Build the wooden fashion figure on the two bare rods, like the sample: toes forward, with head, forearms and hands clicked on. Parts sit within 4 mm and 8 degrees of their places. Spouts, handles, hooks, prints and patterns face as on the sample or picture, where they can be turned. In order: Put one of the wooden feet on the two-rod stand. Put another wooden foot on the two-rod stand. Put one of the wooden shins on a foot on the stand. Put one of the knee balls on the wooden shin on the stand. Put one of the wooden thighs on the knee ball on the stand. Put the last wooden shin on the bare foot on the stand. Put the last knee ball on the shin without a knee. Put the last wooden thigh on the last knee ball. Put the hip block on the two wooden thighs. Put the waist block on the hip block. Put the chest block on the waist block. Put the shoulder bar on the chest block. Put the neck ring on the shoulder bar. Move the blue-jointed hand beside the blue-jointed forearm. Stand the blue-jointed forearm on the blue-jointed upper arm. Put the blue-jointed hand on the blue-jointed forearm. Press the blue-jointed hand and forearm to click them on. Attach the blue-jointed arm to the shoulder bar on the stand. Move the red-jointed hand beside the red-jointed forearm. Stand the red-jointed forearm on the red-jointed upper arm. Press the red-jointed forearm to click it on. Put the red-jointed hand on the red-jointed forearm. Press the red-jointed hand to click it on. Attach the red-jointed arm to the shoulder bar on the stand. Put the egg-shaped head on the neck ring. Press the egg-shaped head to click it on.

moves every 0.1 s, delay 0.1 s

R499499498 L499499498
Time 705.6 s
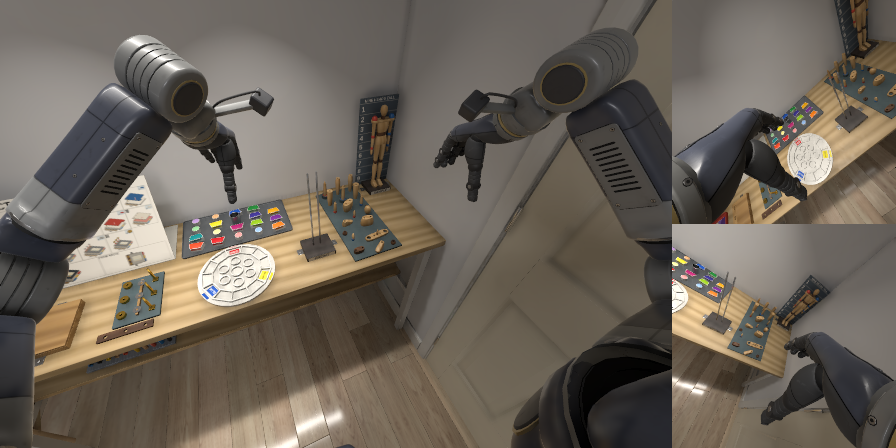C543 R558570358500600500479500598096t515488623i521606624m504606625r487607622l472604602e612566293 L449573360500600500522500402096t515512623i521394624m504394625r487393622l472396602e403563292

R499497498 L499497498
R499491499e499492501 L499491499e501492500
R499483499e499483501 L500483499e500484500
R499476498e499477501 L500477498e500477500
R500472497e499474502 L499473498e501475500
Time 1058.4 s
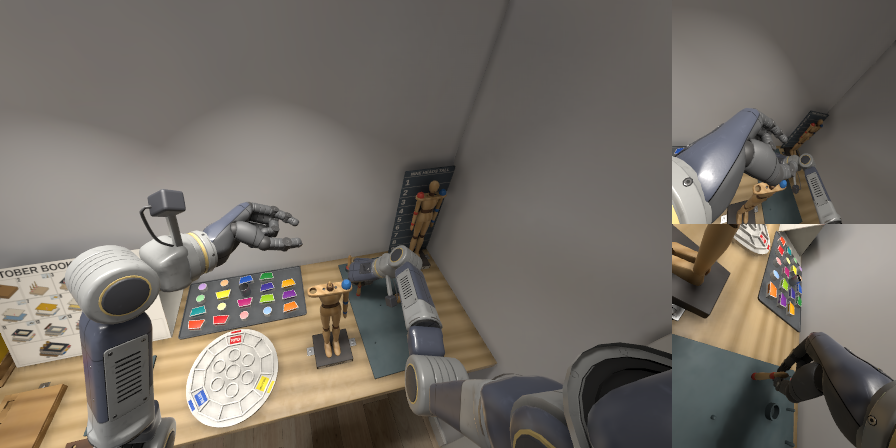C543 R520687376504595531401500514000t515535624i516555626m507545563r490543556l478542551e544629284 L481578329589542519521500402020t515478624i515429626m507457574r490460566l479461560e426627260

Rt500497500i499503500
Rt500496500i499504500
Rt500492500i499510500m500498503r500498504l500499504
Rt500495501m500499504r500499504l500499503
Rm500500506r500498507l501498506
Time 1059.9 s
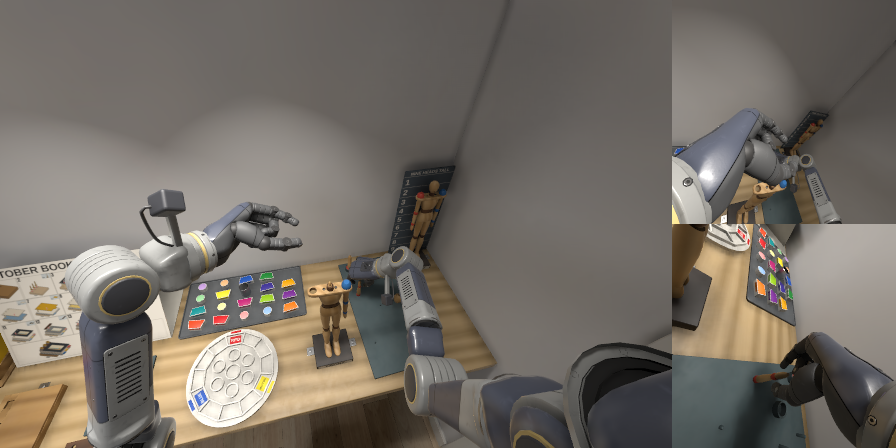C543 R520687376501597523405494530013t515527625i515567626m506543574r490541566l479540559e543629284 L481578329589542519521500402020t515478624i515429626m507457574r490460566l479461560e426627260

R501499500493515506500e494500499
R501500499493515506500
R500500500494515506500
R501500500494515506500
R501499500493515506500
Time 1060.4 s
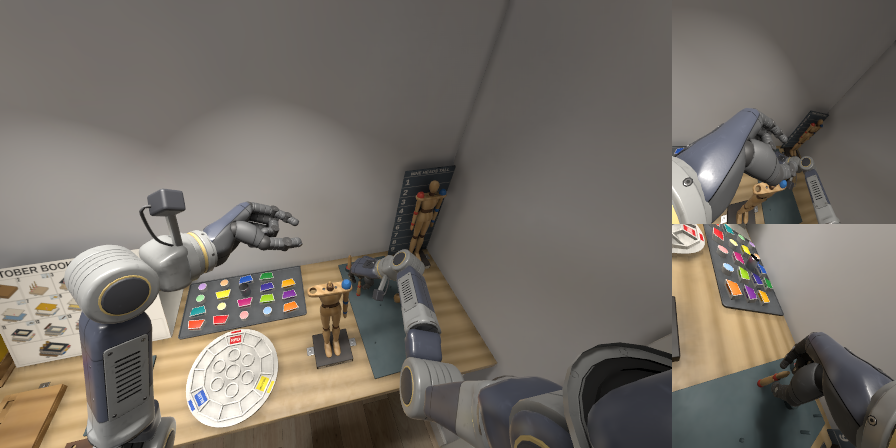C543 R520688376495599511419489557014t515527625i515567626m506543574r490541566l479539560e541630283 L481578329589542519521500402020t515478624i515429626m507457574r490460566l479461560e426627261

R501499500493515506500
R502499500494515506500
R502500500494515506500
R501500500493515506500
R501500499493515506500
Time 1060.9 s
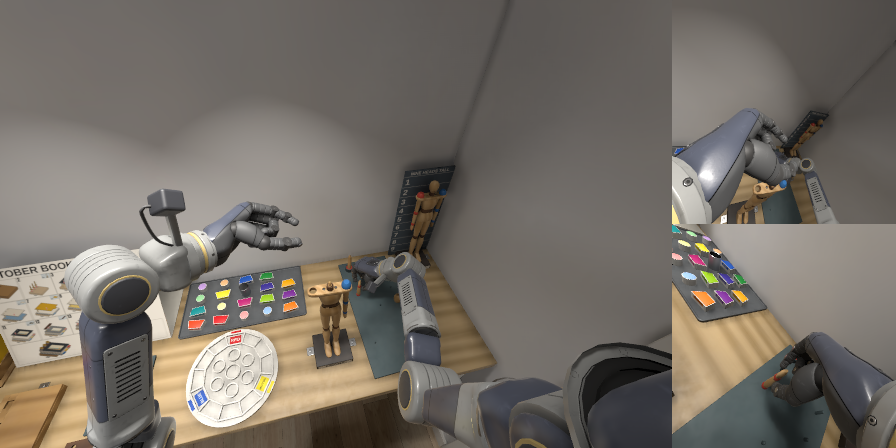C543 R520688377485599501440490579014t515527625i515567626m506543574r490541566l479539560e540630281 L481578329589542519521500402020t515478624i515429626m507457574r490460566l479461560e426627261

R501500499493515506500
R501501499494515506500
R501504500494515506500
R501509500494514506500
R501515501495512504500
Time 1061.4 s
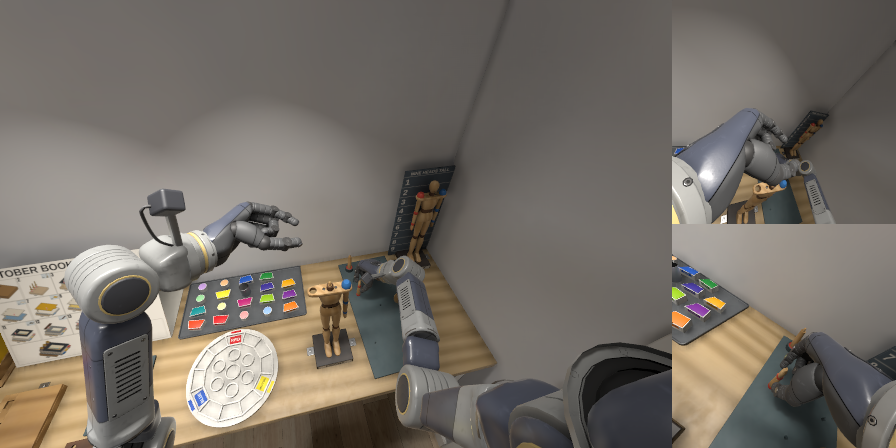C543 R520689377473596494465496594014t515527625i515567626m506543574r490541566l479539560e539631280 L481578329589542519521500402020t515478624i515429626m507457574r490460566l479461560e426627261

R501520500496509503500
R501518500497506503500
R501513500498505502500
R501506499
R500501499
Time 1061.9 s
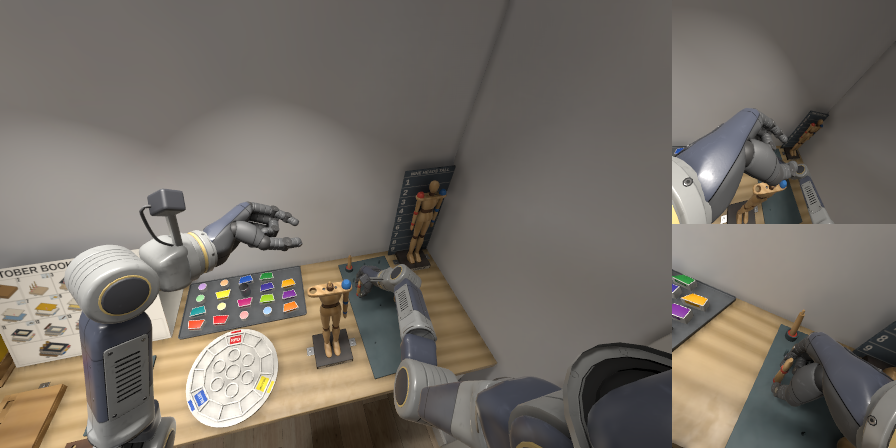C543 R520698377466594492479501598014t515527625i515567626m506543574r490541566l479539560e539630282 L481578329589542519521500402020t515478624i515429626m507457574r490460566l479461560e426627260

hold
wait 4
R501499500
hold
hold
hold
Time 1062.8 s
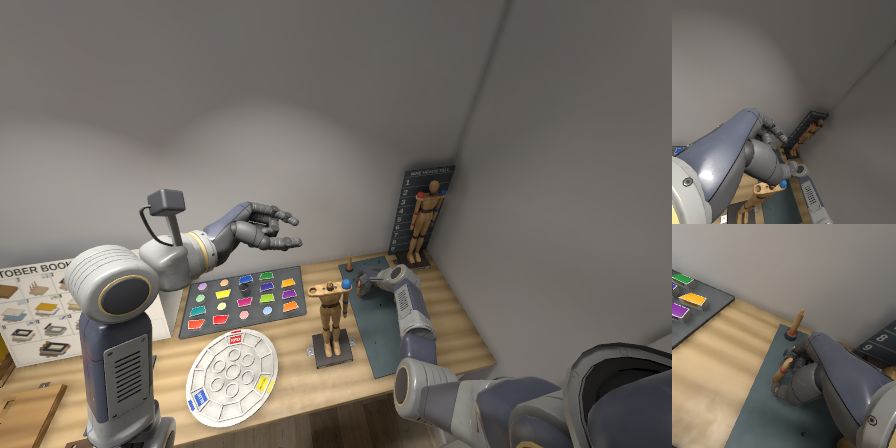C543 R520698377467594493479500598014t515527625i515567626m506543574r490541566l479539560e539630282 L481578329589542519521500402020t515478624i515429626m507457574r490460566l479461560e426627261

Rt500507500i500494500
hold
Rt500507500i500494500
Rt501507500i501493500
Rt500507500i501494500
Rt500501499
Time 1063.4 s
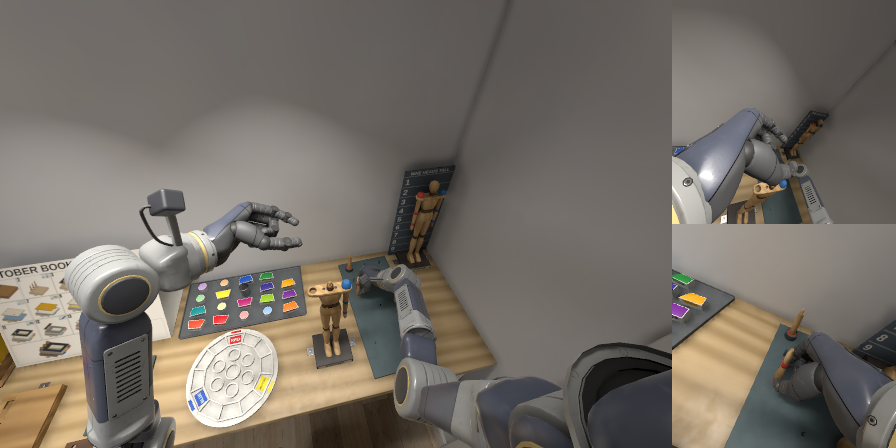C543 R520698377467594493479500598003t515534625i516560626m506543574r490541566l479539560e539630282 L481578329589542519521500402020t515478624i515429626m507457574r490460566l479461560e426627261

Rt501507497i501494497r500500499l500500499
Rt501512496i501489496m500500497r500500497l501500498
Rt502517495i502487495l501500497
Rm500500497r500500497
R500495499m500500497r500500497l501500497
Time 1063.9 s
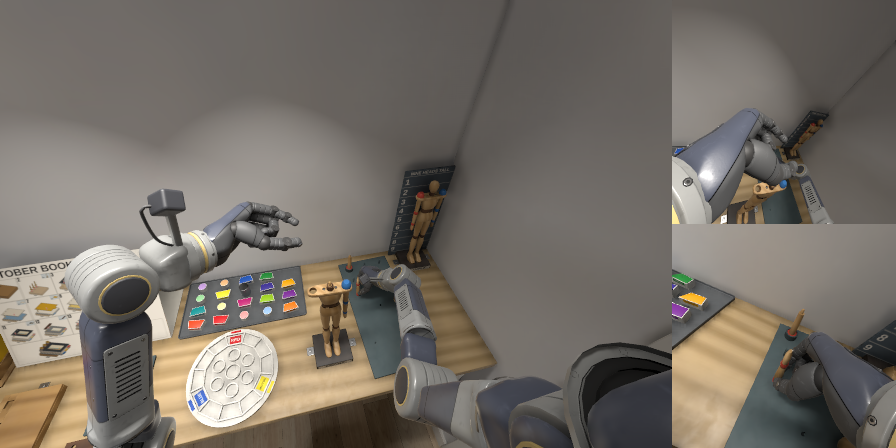C543 R520698377467594492479500598001t515535625i516558626m506544572r490541564l479539557e539630282 L481578329589542519521500402020t515478624i515429626m507457574r490460566l479461560e426627261

R500487499t501515495m500500497r500500497
R500476499m500500497r500500497l501500498
R500466499m500500497r500500497l500500498
R498461506500502500500
R495461518500504500500t502514495m500500497r500501497l500501498
